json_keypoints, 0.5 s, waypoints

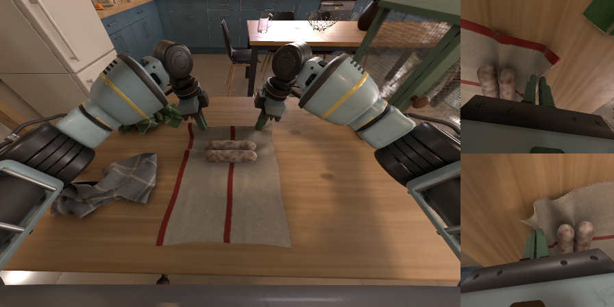R 628 -96 855, 6 21 -98, -100 0 -6, 2. L 632 92 855, 5 -20 -98, 100 0 5, 7. Base. Head 0 50. Camera 225 0 1191, 64 0 -77, 0 -100 0
{"right": {"points": [621.4, -122.1, 971.7, 639.2, -96.5, 855.3, 617.4, -96.5, 854.0]}, "left": {"points": [625.6, 116.0, 972.6, 645.4, 92.4, 855.8, 617.9, 92.3, 854.4]}, "base": [0.0, 0.0, 0.000], "head": [0.002, 0.871]}

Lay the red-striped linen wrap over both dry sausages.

{"right": {"points": [530.4, -123.4, 989.1, 580.7, -97.7, 882.8, 561.1, -97.7, 875.5]}, "left": {"points": [533.0, 115.5, 991.2, 586.1, 91.9, 885.4, 560.2, 91.9, 875.9]}, "base": [-0.1, 0.0, 0.000]}
